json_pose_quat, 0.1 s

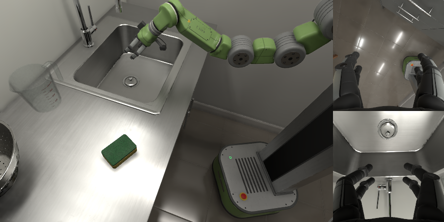R 745 -410 962, 58 -28 -77, 44 90 1, 70, tips 18 -43 147, 18 43 147, -18 43 146, -18 -43 146. L 592 544 954, 0 0 -100, 0 -100 0, 126, tips 18 74 147, 18 -74 147, -18 -74 147, -18 74 147. Camera 733 340 1520, -13 -57 -81, -99 13 6
{"right": {"position": [0.745, -0.410, 0.962], "rotation": [0.334, 0.213, 0.915, -0.075], "gripper": 0.070, "thumb": [0.018, -0.043, 0.147], "index": [0.018, 0.043, 0.147], "middle": [-0.018, 0.043, 0.146], "ring": [-0.018, -0.043, 0.146]}, "left": {"position": [0.592, 0.544, 0.954], "rotation": [0.001, 1.000, 0.000, -0.001], "gripper": 0.126, "thumb": [0.018, 0.074, 0.147], "index": [0.018, -0.074, 0.147], "middle": [-0.018, -0.074, 0.147], "ring": [-0.018, 0.074, 0.147]}}

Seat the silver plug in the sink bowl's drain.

{"done": true}
